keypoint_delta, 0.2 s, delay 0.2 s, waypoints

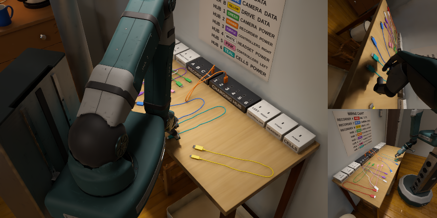R 8 866 802, 45 89 7, -15 0 99, 11, tips 18 28 106, 17 66 108, 6 44 74. Base. Camera 897, -3 68 73, 100 5 0

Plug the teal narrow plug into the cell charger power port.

R501513510481508486484509496t500500500i500500500m500500500 B500500501
